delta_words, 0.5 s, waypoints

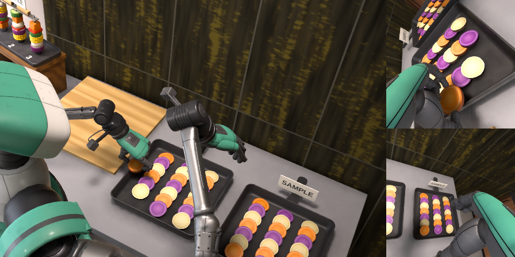R 139 882 830, 0 100 0, 85 0 53, 96, tips 15 -12 123, 21 106 124, 4 106 125, -13 107 122, -28 104 102. L -53 1223 1103, 5 98 17, -91 -3 42, 30, tips 15 -16 111, 15 -77 111, 6 -45 62, -10 -43 56, -22 -42 51. Base. Camera 1278, 7 68 73, 99 -10 0

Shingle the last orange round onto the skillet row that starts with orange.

R right 0 L right 4 down 30 near 94 tipaway 4 cw 14 close 15t500495500i500505499m500500500r500500500l501500500 B500500500
